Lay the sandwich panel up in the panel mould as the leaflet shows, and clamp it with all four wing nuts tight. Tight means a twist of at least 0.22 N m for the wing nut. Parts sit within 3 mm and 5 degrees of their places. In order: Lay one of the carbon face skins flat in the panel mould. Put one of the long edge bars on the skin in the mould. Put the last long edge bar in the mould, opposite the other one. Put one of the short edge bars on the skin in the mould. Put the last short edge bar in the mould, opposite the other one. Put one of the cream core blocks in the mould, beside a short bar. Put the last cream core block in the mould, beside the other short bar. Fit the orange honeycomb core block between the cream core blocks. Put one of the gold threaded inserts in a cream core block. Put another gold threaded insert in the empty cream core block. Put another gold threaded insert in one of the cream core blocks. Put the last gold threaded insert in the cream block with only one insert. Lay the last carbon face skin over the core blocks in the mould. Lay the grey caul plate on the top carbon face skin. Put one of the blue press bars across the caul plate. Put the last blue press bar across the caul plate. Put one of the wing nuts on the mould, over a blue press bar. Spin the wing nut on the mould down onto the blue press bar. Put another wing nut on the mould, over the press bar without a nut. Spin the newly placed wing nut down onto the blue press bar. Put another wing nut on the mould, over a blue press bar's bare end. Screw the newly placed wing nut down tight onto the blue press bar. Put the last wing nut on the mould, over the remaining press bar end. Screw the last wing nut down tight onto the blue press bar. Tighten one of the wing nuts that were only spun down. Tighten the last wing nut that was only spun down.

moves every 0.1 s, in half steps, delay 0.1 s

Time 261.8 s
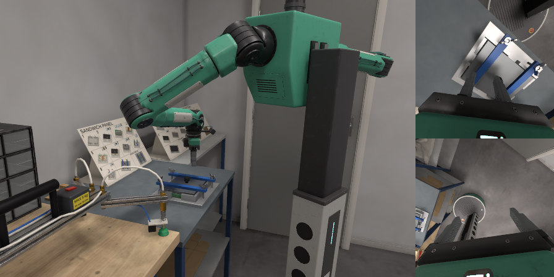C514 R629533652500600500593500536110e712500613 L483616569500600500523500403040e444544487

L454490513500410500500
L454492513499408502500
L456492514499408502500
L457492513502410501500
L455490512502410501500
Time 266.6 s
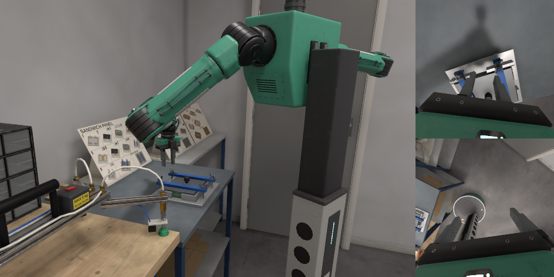C514 R629533652500600500593500536110e712500613 L455617567500600500567500574040e452552474

L483486447500408500500
L483490447500408500500
L484502446500408500500
L486520451500420500500
L490540467500446500500
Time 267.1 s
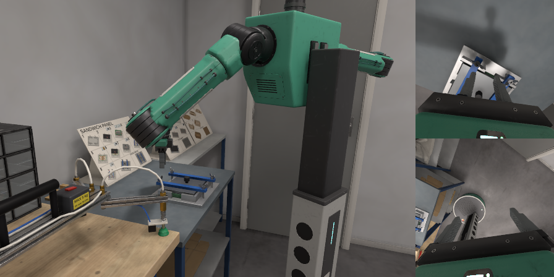C514 R629533652500600500593500536110e711500613 L451615553500600500489500599040e456553460

L497544485500472500500
L500526496
hold
hold
hold
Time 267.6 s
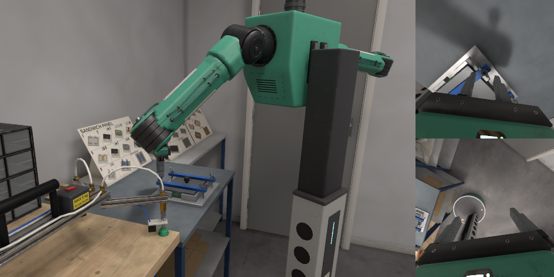C514 R629533652500600500593500536110e711500613 L449622549500600500463499593040e460555457

L500502496500484500500
L499506497498466499500
L499510497498450499500
L501512498500442500500
L501516498500450500500
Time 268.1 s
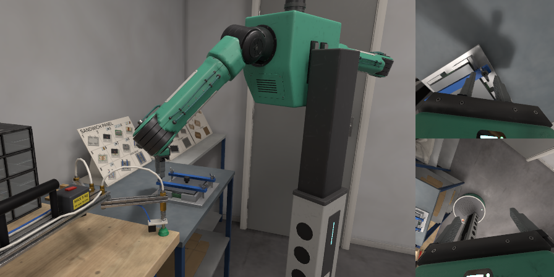C514 R629533652500600500593500536110e711500613 L449623549500600500444500583040e462558457

L501520498500468500500
L499524497500484500500
L499524497500496500460
L501516498500500500500
hold
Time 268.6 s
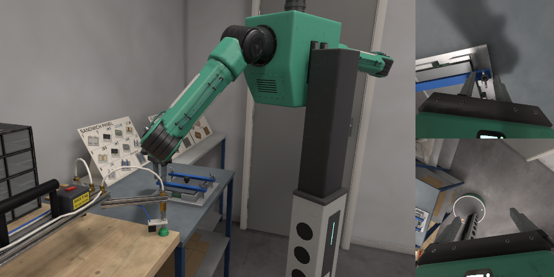C514 R629533652500600500593500536110e711500613 L449629549500600500424500565032e466562458

hold
hold
hold
L502500496500536500500
L502500496500574500500
L502500496500592500500
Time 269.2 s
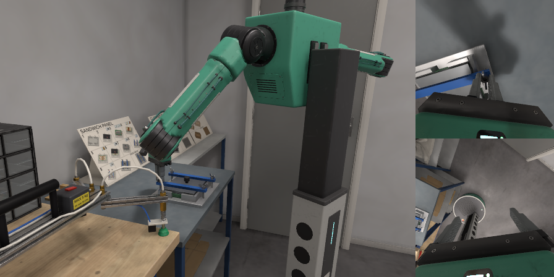C514 R629533652500600500593500536110e711500613 L449630549500600500436500577016e466561458

L502500496501592498500
L502500496501592498500
L500500496501590498500
L500500496500590500500
L500500496502592501500
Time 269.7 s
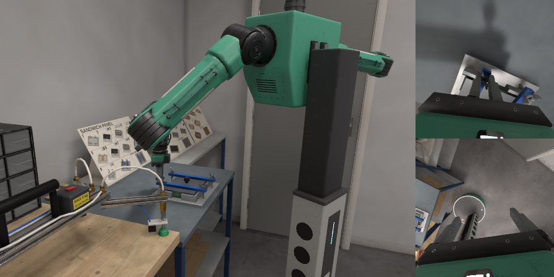C514 R629533652500600500593500536110e711500613 L449630549500600500514500599016e458554459

L500500496503592499500
L500500496501588498500
L500500496500568500500
L500500496500546500500
L501498498500486500500
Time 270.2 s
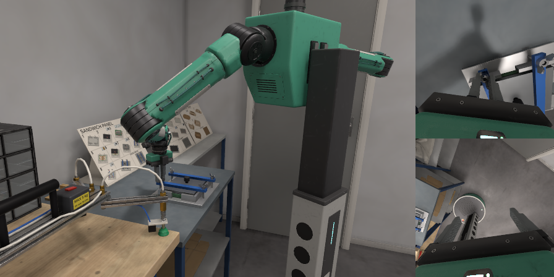C514 R629533652500600500593500536110e712500613 L449630549500600500576500565017e452548460

hold
hold
hold
hold
L498498499500500500524
hold
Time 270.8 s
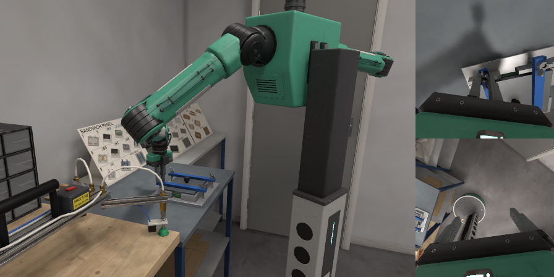C514 R629533652500600500593500537110e711500613 L449630549500600500568500573016e453548460

hold
L502500496
L502490496
L502468496
L505442496
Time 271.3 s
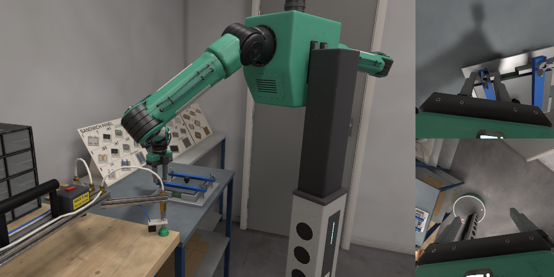C514 R629533652500600500593500536110e711500613 L449629549500600499568500573040e453548460

L513418489
L522406480
L529402477
L530410475
L525426479
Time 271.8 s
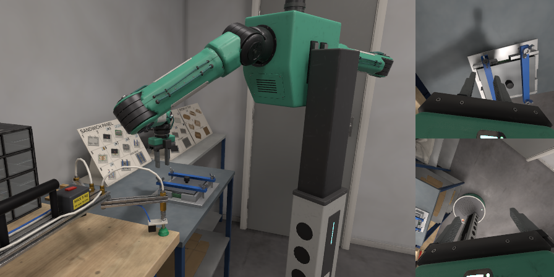C514 R629533652500600500593500536110e712500613 L453609545500600500568500573040e449540454

L518448485
L508474493
hold
L501500498
hold
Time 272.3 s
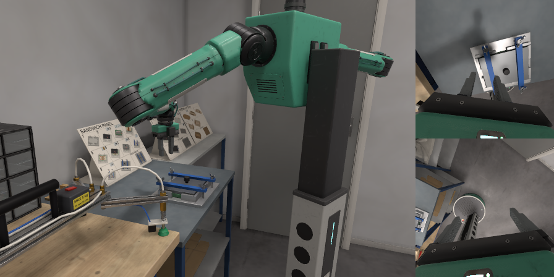C514 R629533652500600500593500536110e711500613 L457597543500600500568500573040e447535451

hold
hold
hold
hold
hold
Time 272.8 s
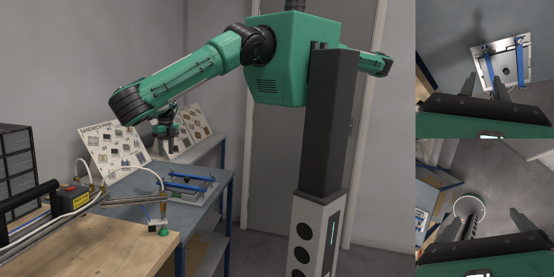C514 R629533652500600500593500536110e711500613 L457597543500600500568500573040e447535451

hold
hold
hold
hold
hold
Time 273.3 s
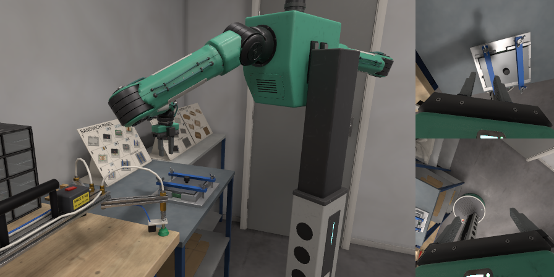C514 R629533652500600500593500536110e711500613 L457597543500600500568500573040e447535451

done
